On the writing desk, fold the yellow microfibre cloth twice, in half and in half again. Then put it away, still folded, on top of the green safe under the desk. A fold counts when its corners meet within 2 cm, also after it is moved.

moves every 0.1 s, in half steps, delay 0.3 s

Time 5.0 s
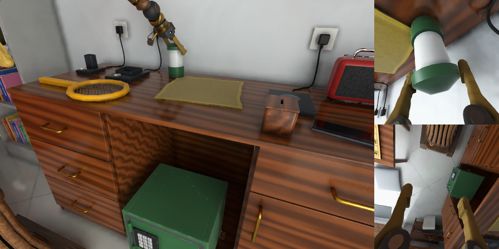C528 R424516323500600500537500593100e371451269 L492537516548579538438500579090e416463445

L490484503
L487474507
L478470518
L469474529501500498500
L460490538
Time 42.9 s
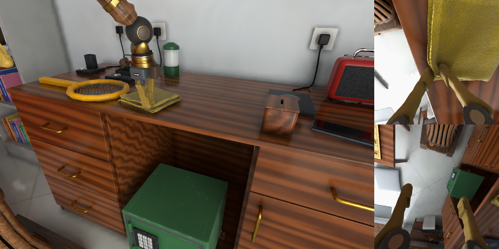C528 R424516323500600500537500593100e371450269 L472562407502600507531493595012e418453381

L501488506
L505478504
L509472505500498500490e509528489
L518476506
L522484507500500500500
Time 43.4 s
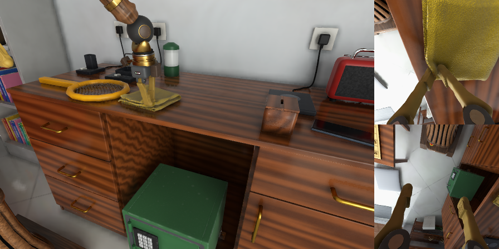C528 R424516323500600500537500593100e371450269 L472561409503600507531492595006e418453383

L519494505
hold
hold
hold
L496498502
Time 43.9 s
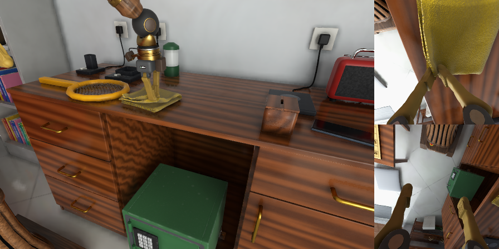C528 R424516323500600500537500593100e371451269 L476557410503600507531492595005e418453382

hold
hold
hold
L498498499
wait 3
L497506500
L497512500
